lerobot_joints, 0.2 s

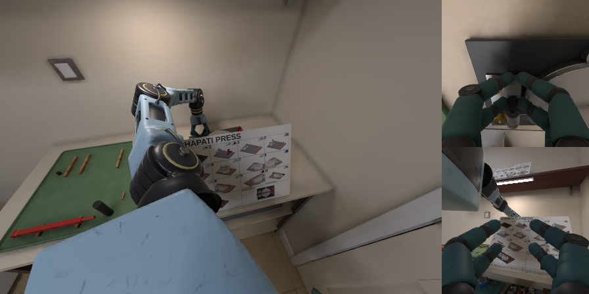R joints 54 53 -120 107 27 73 96, 244 -41 970, -7 86 51, 100 5 6, 36, tips 19 -26 131, 19 26 131, -19 26 131, -19 -27 131. L joints 51 93 -82 55 -61 77 -55, 268 672 865, -4 -22 -97, 98 -17 0, 3, tips 19 9 131, 19 -10 131, -19 -16 128, -19 9 127. Torso joints 711. Base. Head 63 46. Camera 88 74 1412, 32 62 -72, 89 -45 0
{"right_j1.pos": 53.8, "right_j2.pos": 52.6, "right_j3.pos": -119.9, "right_j4.pos": 107.4, "right_j5.pos": 27.1, "right_j6.pos": 73.1, "right_j7.pos": 96.1, "right_grip.pos": 33, "right_thumb_x.pos": 18.7, "right_thumb_y.pos": -26.3, "right_thumb_z.pos": 131.1, "right_index_x.pos": 18.6, "right_index_y.pos": 26.3, "right_index_z.pos": 130.8, "right_middle_x.pos": -18.6, "right_middle_y.pos": 26.5, "right_middle_z.pos": 130.8, "right_ring_x.pos": -18.6, "right_ring_y.pos": -27.1, "right_ring_z.pos": 130.8, "left_j1.pos": 51.4, "left_j2.pos": 93.2, "left_j3.pos": -82.2, "left_j4.pos": 55.2, "left_j5.pos": -61.3, "left_j6.pos": 76.7, "left_j7.pos": -54.7, "left_grip.pos": 2, "left_thumb_x.pos": 18.7, "left_thumb_y.pos": 9.4, "left_thumb_z.pos": 131.3, "left_index_x.pos": 18.6, "left_index_y.pos": -9.5, "left_index_z.pos": 130.9, "left_middle_x.pos": -18.6, "left_middle_y.pos": -16.5, "left_middle_z.pos": 127.5, "left_ring_x.pos": -18.6, "left_ring_y.pos": 9.0, "left_ring_z.pos": 127.2, "t1.pos": 710.5, "forward.pos": 0.0, "left.pos": 0.0, "turn_left.pos": 0.0, "pan.pos": 63.1, "tilt.pos": 45.7}

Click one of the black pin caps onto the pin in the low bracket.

{"right_j1.pos": 53.8, "right_j2.pos": 52.7, "right_j3.pos": -119.9, "right_j4.pos": 107.4, "right_j5.pos": 27.1, "right_j6.pos": 73.1, "right_j7.pos": 96.1, "right_grip.pos": 33, "right_thumb_x.pos": 18.7, "right_thumb_y.pos": -26.2, "right_thumb_z.pos": 131.1, "right_index_x.pos": 18.6, "right_index_y.pos": 26.3, "right_index_z.pos": 130.7, "right_middle_x.pos": -18.6, "right_middle_y.pos": 26.4, "right_middle_z.pos": 130.9, "right_ring_x.pos": -18.6, "right_ring_y.pos": -27.2, "right_ring_z.pos": 130.8, "left_j1.pos": 51.1, "left_j2.pos": 94.4, "left_j3.pos": -82.3, "left_j4.pos": 58.0, "left_j5.pos": -61.1, "left_j6.pos": 75.8, "left_j7.pos": -53.5, "left_grip.pos": 2, "left_thumb_x.pos": 18.7, "left_thumb_y.pos": 9.0, "left_thumb_z.pos": 131.2, "left_index_x.pos": 18.6, "left_index_y.pos": -9.3, "left_index_z.pos": 130.8, "left_middle_x.pos": -18.6, "left_middle_y.pos": -1.1, "left_middle_z.pos": 120.5, "left_ring_x.pos": -18.6, "left_ring_y.pos": -4.9, "left_ring_z.pos": 120.1, "t1.pos": 710.5, "forward.pos": 0.0, "left.pos": 0.0, "turn_left.pos": 0.0, "pan.pos": 63.1, "tilt.pos": 45.7}
